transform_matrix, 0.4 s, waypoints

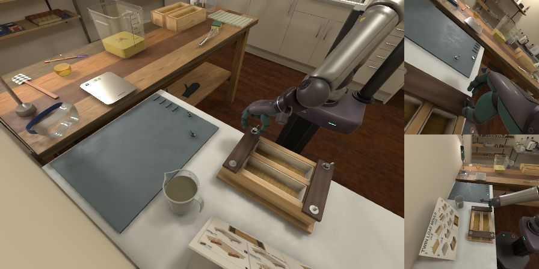R 439 -156 119, 0 0 -100, -5 -100 0, 39, tips 15 18 124, 24 72 125, 7 72 126, -10 41 59, -22 40 54. Base. Camera 946 -46 625, -55 -35 -76, -59 81 5
matrix: 0.999 -0.054 -0.003 0.439 -0.054 -0.999 -0.003 -0.156 -0.003 0.004 -1.000 0.119; gripper: 0.039; thumb: 0.015 0.018 0.124; index: 0.024 0.072 0.125; middle: 0.007 0.072 0.126; ring: -0.010 0.041 0.059; little: -0.022 0.040 0.054
base: 0.000 0.000 0.000

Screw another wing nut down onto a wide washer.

matrix: 0.996 0.086 -0.004 0.445 0.086 -0.996 -0.001 -0.188 -0.004 0.000 -1.000 0.119; thumb: 0.015 0.020 0.124; index: 0.024 0.074 0.125; middle: 0.006 0.074 0.126; ring: -0.010 0.040 0.066; little: -0.021 0.039 0.059
